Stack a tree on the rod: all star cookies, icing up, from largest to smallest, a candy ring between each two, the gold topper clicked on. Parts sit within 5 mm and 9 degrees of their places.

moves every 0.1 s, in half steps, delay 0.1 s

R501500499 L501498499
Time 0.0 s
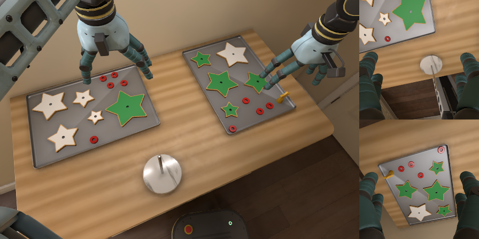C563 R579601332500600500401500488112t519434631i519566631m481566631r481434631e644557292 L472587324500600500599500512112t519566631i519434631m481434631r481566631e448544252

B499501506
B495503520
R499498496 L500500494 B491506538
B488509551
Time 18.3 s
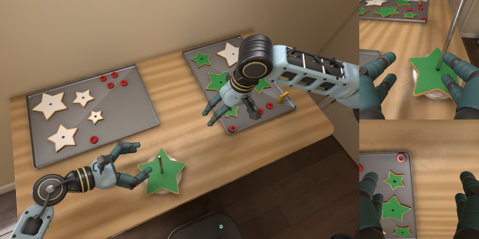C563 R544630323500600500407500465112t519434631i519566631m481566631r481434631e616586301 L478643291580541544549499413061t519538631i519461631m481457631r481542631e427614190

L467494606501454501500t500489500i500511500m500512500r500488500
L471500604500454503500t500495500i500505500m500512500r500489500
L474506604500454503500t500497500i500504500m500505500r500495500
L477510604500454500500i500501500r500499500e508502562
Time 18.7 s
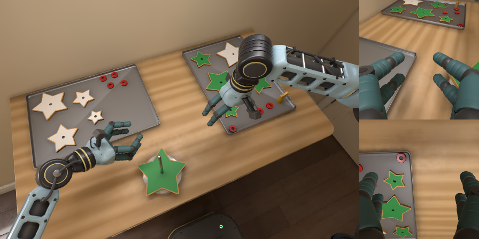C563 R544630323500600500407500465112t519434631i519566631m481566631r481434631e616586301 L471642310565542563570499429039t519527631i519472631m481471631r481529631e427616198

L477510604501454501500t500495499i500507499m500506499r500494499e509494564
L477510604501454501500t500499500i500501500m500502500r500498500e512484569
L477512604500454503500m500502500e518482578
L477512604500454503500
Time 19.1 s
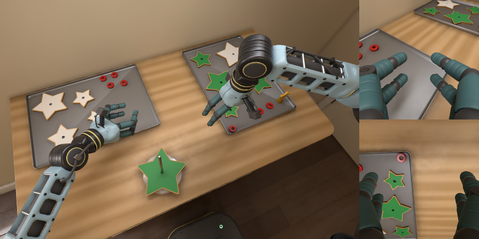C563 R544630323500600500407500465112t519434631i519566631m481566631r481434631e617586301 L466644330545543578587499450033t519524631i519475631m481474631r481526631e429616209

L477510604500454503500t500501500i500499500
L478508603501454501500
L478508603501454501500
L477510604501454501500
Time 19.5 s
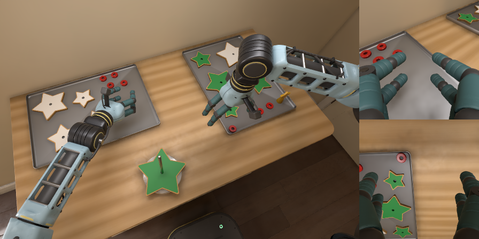C563 R544630323500600500407500465112t519434631i519566631m481566631r481434631e617586301 L461647349523544587597499475036t519526631i519474631m481474631r481526631e433612224

L477510604500454503500
L478510600500456503500
L484508583501464501500
L488506562501472501500
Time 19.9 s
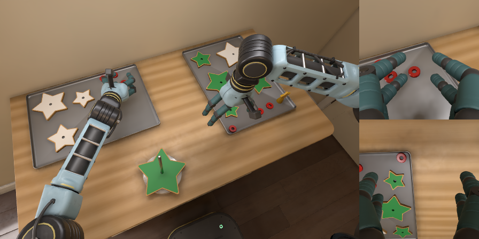C563 R544630323500600500407500465112t519434631i519566631m481566631r481434631e617586301 L455648367499544590600500501036t519526631i519474631m481474631r481526631e445615240

L494504534500482500500
hold
hold
hold
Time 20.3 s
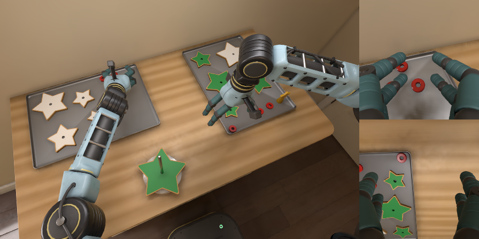C563 R544630323500600500407500465112t519434631i519566631m481566631r481434631e617586301 L454649374490544589599500511036t519526631i519474631m481474631r481526631e454616248

L503498497501500501500
hold
hold
hold
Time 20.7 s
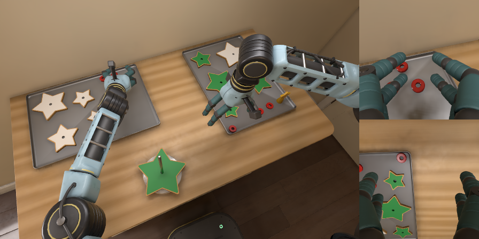C563 R544630323500600500407500465112t519434631i519566631m481566631r481434631e617586301 L454649374490544589599500511036t519526631i519474631m481474631r481526631e454616248

hold
hold
L501500496
hold
L500498494
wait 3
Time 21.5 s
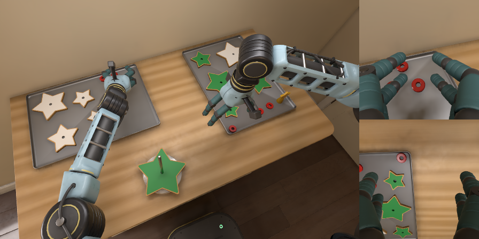C563 R544630323500600500407500465112t519434631i519566631m481566631r481434631e617586301 L454649373490544589599500511036t519526631i519474631m481474631r481526631e454617248

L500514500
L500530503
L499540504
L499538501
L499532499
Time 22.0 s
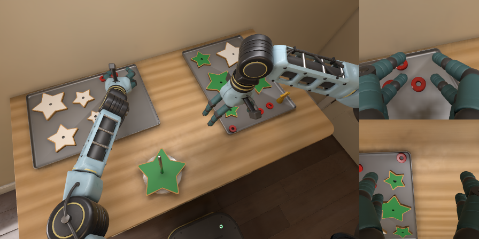C563 R544630323500600500407500465112t519434631i519566631m481566631r481434631e617586301 L454653374490544589599500511036t519526631i519474631m481474631r481526631e456618249

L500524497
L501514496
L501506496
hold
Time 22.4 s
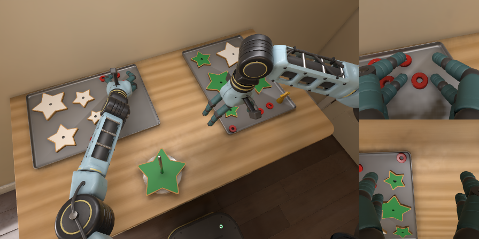C563 R544630323500600500407500465112t519434631i519566631m481566631r481434631e617586301 L453658375490544589599500511036t519526631i519474631m481474631r481526631e458620250

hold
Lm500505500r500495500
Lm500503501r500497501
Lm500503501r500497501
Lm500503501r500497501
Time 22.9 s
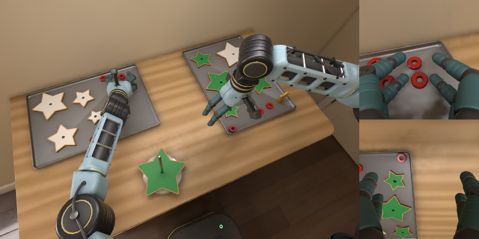C563 R544630323500600500407500465112t519434631i519566631m481566631r481434631e617586301 L453659375490544589599500511036t519526631i519474631m481477631r481524631e458621250

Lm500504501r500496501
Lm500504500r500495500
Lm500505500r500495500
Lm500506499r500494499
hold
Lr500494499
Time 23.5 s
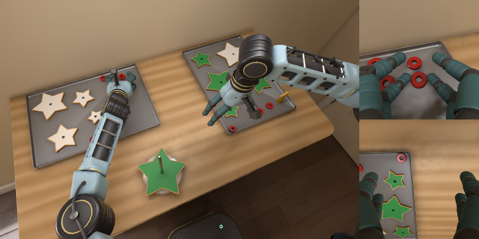C563 R544630323500600500407500465112t519434631i519566631m481566631r481434631e617586301 L453659375490544589599500511036t519526631i519474631m481480633r481520633e458621250

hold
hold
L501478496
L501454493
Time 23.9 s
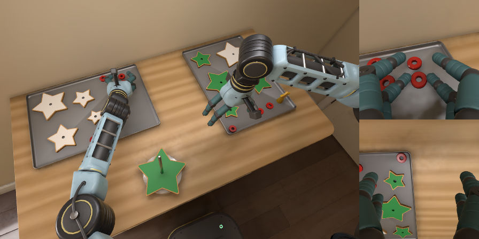C563 R544630323500600500407500465112t519434631i519566631m481566631r481434631e617586301 L453659375490544589599500511036t519526631i519474631m481480633r481520633e458621250

L506434483500506500500
L510428468500512500500
L519432442500524500500
L526440418500534500500
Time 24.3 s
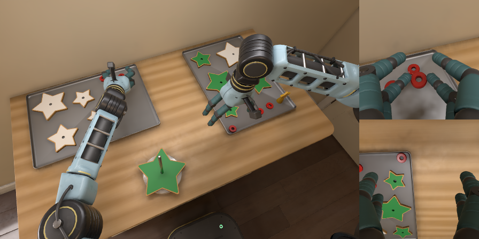C563 R544630323500600500407500465112t519434631i519566631m481566631r481434631e617586301 L454648372494544590600500507036t519526631i519474631m481480633r481520633e452617247

L530448400500542500500
L533450394500544500500
L536452394500546500500
L538452396499546499500
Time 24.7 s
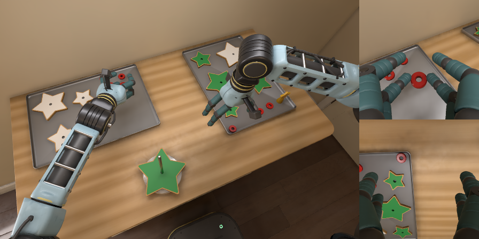C563 R544630323500600500407500465112t519434631i519566631m481566631r481434631e617586301 L460638355515544589599501483036t519526631i519474631m481480633r481520633e438611233

L538452396499546499500
L536450397500546500500
L536450397500548500500
L538450398500548500500
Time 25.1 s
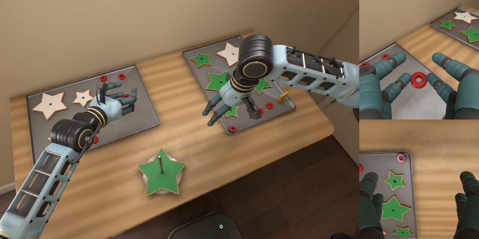C563 R544630323500600500407500465112t519434631i519566631m481566631r481434631e617586301 L466630337538544582591501458036t519526631i519474631m481480633r481520633e431609218

L538450398500548497500
L538452398499546499500e488496450
L536450397500546500500e490490456
L535450398500546500500
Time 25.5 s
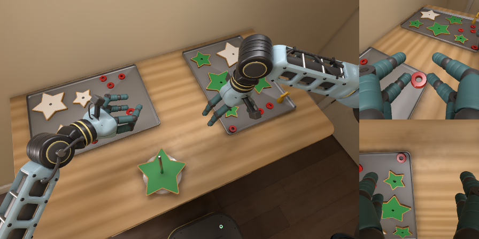C563 R544630323500600500407500465112t519434631i519566631m481566631r481434631e617586301 L473622319558544568576500435036t519526631i519474631m481480633r481520633e427609208

L535450398499546499500
L536452400499546499500
L536452400499546499500
L535454404500546500500
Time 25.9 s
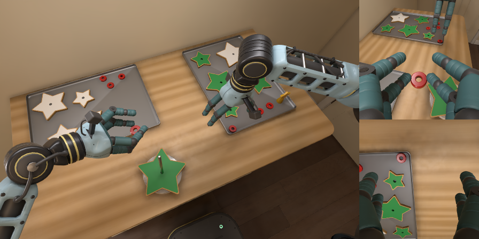C563 R544630323500600500407500465112t519434631i519566631m481566631r481434631e617586301 L480613301574544550556500417036t519526631i519474631m481480633r481520633e426608200

L530460420500538500500
L522470439500530500500
L513482465
hold
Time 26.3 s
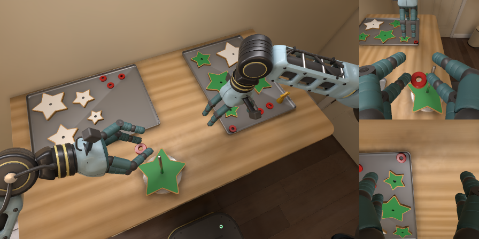C563 R544630323500600500407500465112t519434631i519566631m481566631r481434631e617586301 L484607287583544534537501407036t519526631i519474631m481480633r481520633e426606197

hold
L503498497
hold
L506498497
L523500495
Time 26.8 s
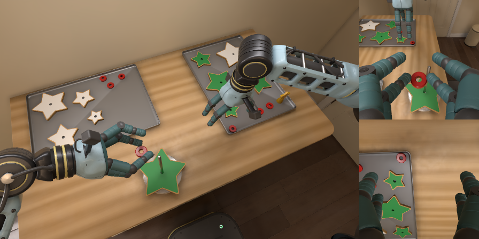C563 R544630323500600500407500465112t519434631i519566631m481566631r481434631e616586301 L485606286584544532535500407036t519526631i519474631m481480633r481520633e426606197

L543502489
L554502486
L552502488
L538506490
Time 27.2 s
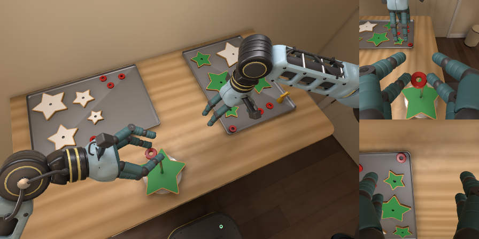C563 R544630323500600500407500465112t519434631i519566631m481566631r481434631e616586301 L490607285584544532536500407036t519526631i519474631m481480633r481520633e426606197

L523510495
L511512497
L504514499
L503516497
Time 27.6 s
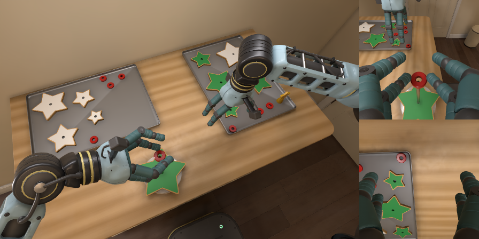C563 R544630323500600500407500465112t519434631i519566631m481566631r481434631e616586301 L496609284584544532536500407036t519526631i519474631m481480633r481520633e426607197

L501522499
L501538499
L501558499e499506487
L503576497
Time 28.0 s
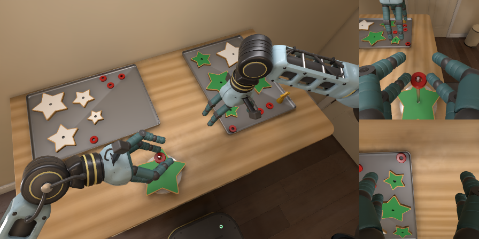C563 R544630323500600500407500465112t519434631i519566631m481566631r481434631e617586301 L495614284584544532535500406036t519526631i519474631m481480633r481519633e426608196

L503586497
L503592497
L501596499
L501596499
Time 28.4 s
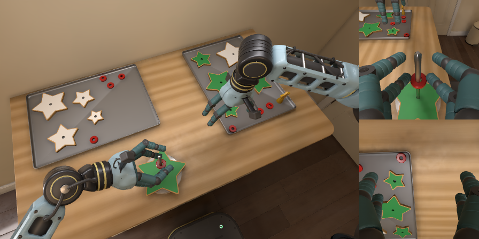C563 R544630323500600500407500465112t519434631i519566631m481566631r481434631e616586301 L496629284584544532535500406036t519526631i519474631m481480633r481519633e426610194

L503594497
L503584497
L503572497
L501554499
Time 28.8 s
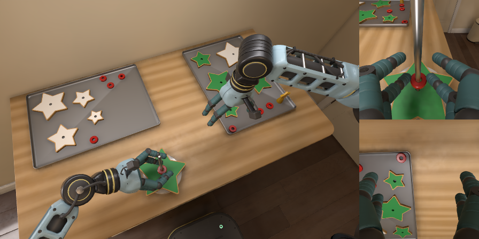C563 R544630323500600500407500465112t519434631i519566631m481566631r481434631e616586301 L496646284584544532535500406036t519526631i519474631m481480633r481519633e427614193

L501536499
L503518497
hold
hold
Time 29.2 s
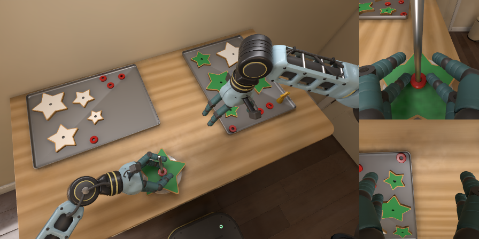C563 R544630323500600500407500465112t519434631i519566631m481566631r481434631e616586301 L496652284584544532535500406036t519526631i519474631m481480633r481519633e427617194

hold
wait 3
L503498500
hold
hold
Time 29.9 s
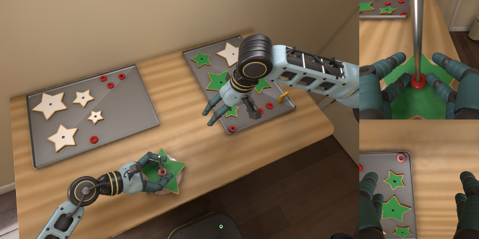C563 R544630323500600500407500465112t519434631i519566631m481566631r481434631e616586301 L496652284584544532535500406036t519526631i519474631m481480633r481519633e427617194

hold
Lm500495500r500505500
L501500499
hold
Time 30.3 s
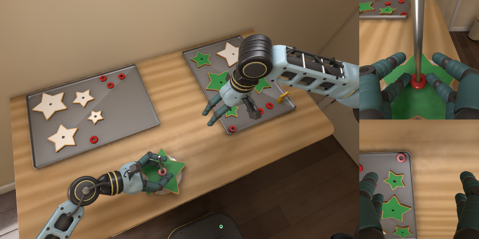C563 R544630323500600500407500465112t519434631i519566631m481566631r481434631e616586301 L496652284584544532535500406036t519526631i519474631m481479633r481520633e427617194

Lm500496499r500504499
Lm500497499r500503499
Lm500497499r500503499
Lm500498499r500503499
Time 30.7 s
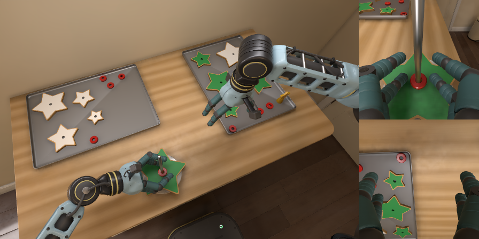C563 R544630323500600500407500465112t519434631i519566631m481566631r481434631e616586301 L496652284584544532535500406036t519526631i519474631m481474632r481525633e427617194

Lr500503499
hold
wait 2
L489486494
L473472487
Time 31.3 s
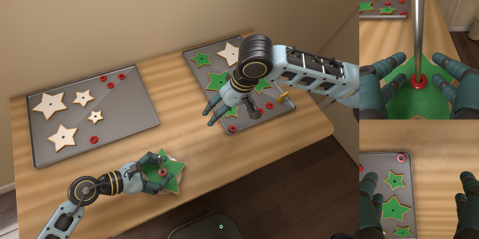C563 R544630323500600500407500465112t519434631i519566631m481566631r481434631e616586301 L496652284584544532535500406036t519526631i519474631m481472632r481528631e427617194

L444460480500496500500
L422456481500492500500
L421454499500480500500
L433456521500470500500
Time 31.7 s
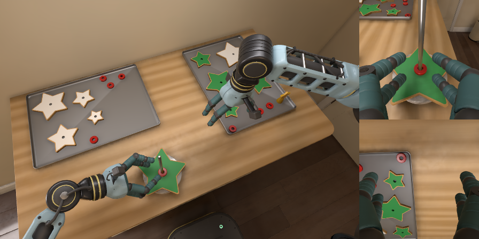C563 R544630323500600500407500465112t519434631i519566631m481566631r481434631e616586301 L485645281583544535539500408036t519526631i519474631m481472632r481528631e427613188

L445458538500462500500
L450460546500458500500
L450462552500456503500
L450466555500456503500
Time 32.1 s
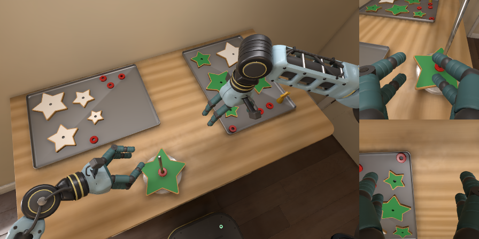C563 R544630323500600500407500465112t519434631i519566631m481566631r481434631e616586301 L474638288573544552559500419036t519526631i519474631m481472632r481528631e427609183

L450472560500458503500
L450476566499458501500
L451484573499456501500e496502532
L450488580499456501500e495498544
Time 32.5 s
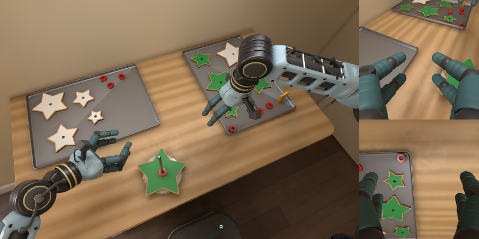C563 R544630323500600500407500465112t519434631i519566631m481566631r481434631e616586301 L464633300556546569577500437036t519526631i519474631m481472632r481528631e427609185

L450494586499456501500e497500554
L448498590497456503500e500504565
L450502594497456503500
L450502594497456503500
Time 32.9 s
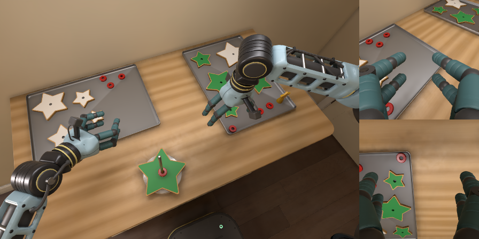C563 R544630323500600500407500465112t519434631i519566631m481566631r481434631e616586301 L454633316536548580591499459036t519526631i519474631m481472632r481528631e426609194

L450502594497456503500
L451502590497458503500
L460500576500464503500
L470500555500474503500
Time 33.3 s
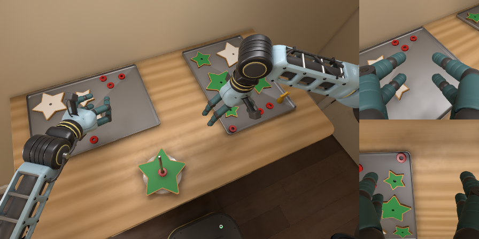C563 R544630323500600500407500465112t519434631i519566631m481566631r481434631e617586301 L444633332515550585599499483036t519526631i519474631m481472632r481529631e427610208

L484500530500484503500
hold
hold
hold
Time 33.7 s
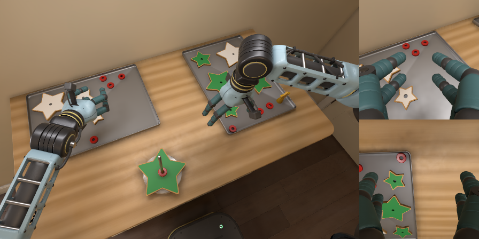C563 R544630323500600500407500465112t519434631i519566631m481566631r481434631e617586301 L441633338507550586600500492036t519526631i519474631m481472632r481529631e429610214

hold
R501500501 L503500500500500500500
R500500508504502501500
R497502523511502506500
R494502542520504509500
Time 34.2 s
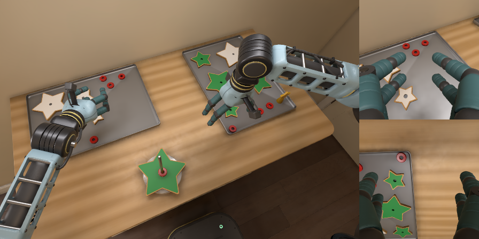C563 R544630324500600500406500465112t519434631i519566631m481566631r481434631e616586301 L441634338507550586600500492036t519526631i519474631m481472632r481529631e429610214

R491502565528506512500
R489500586538508516500
R488494607548508520500e508518503
R491482627558508522500e511522503
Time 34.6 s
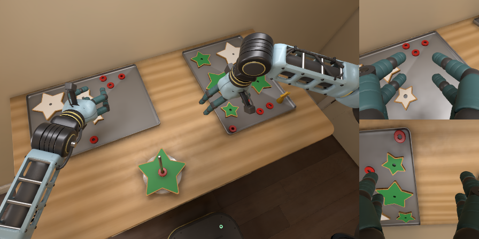C563 R542631335494599515405499468112t519434631i519566631m481566631r481434631e617587301 L441634338507550586600500492036t519526631i519474631m481472632r481529631e429610214

R495470643568506523500e511522503
R500454651576502520500e511522503
R507436656585498518500e516526502
R512416651592494513500e516528502
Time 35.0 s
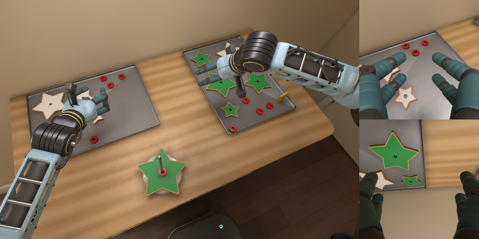C563 R540628356484588545404498471112t519434631i519566631m481566631r481434631e619591301 L441634338507550586600500492036t519526631i519474631m481472632r481529631e429610214

R517400640598488508500e520528500
R519386622602480498500e521526499
R516382596605472487500e521528499
R511388568605466475500e521532499
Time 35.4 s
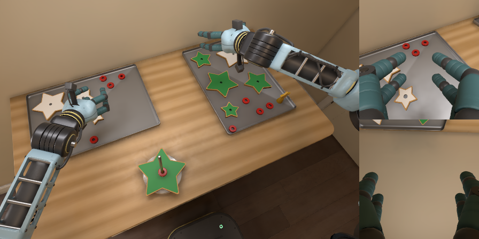C563 R541610387474545586406511467112t519434631i519566631m481566631r481434631e622595301 L441634338507550586600500492036t519526631i519474631m481472632r481529631e429610214

R500404540601462463500e524538496
R490430513597458450500e520534497
R483464491590456434500
R478508477581456420500
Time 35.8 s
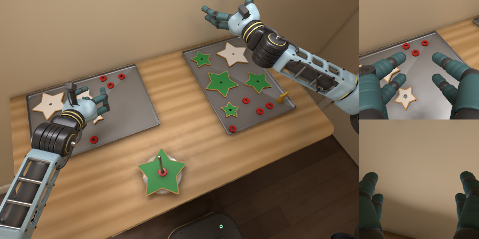C563 R541591397458496591421550465112t519434631i519566631m481566631r481434631e626600301 L441633338507550586600500492036t519526631i519474631m481472632r481529631e429610214

R479546473570460409500
R486584474563464399500
R500608480555468393500
R514622492549474387500e507520496 Le503500506
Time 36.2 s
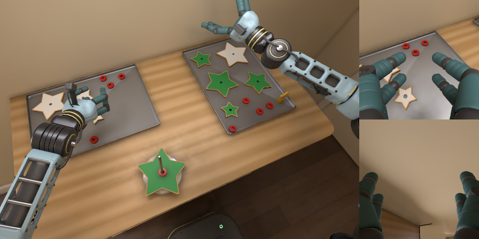C563 R537596393431488572467593484112t519434631i519566631m481566631r481434631e630605300 L441634338507550586600500492036t519526631i519474631m481472632r481529631e429610214

R531620506546482387500e500516500
R548610520543490387500e496520501 Le503498506
R559592532542496391500e489516503
R568572540542500397500e484506507
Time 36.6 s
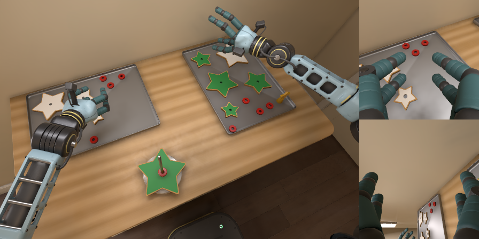C563 R541618393425519563535593513112t519434631i519566631m481566631r481434631e632608299 L441634338507550586600500492036t519526631i519474631m481472632r481529631e429611214

R573556546539504406500e483506506
R576538546535506413500e482504507
R577522544529510421500e480500508
R575512539525512431500e483504506
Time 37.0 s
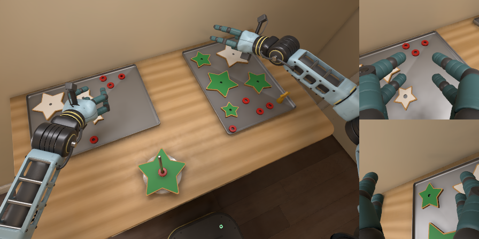C563 R553630401444543571580552531112t519434631i519566631m481566631r481434631e630610300 L441634338507550586600500492036t519526631i519474631m481472632r481529631e429610214

R568504534520512441500e482502507
R558500527517510452500e486500506
R548496520513508462500e489504503
R535494513510508473500
